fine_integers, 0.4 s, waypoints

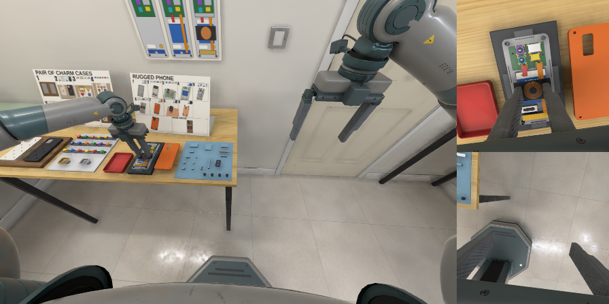R 467 -234 1088, 0 0 -100, 0 -100 0, 128. L 576 420 844, 0 0 -100, -1 -100 0, 34. Base. Camera 134 5 1381, 66 3 -75, 5 -100 0
46679,-23420,108834,-31395,0,24,12800,57630,42033,84438,31408,-144,-50,3408,0,0,0

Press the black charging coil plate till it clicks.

46677,-23471,108825,-31390,0,9,12800,57624,41974,83525,31453,-71,-26,3408,-19,15,1
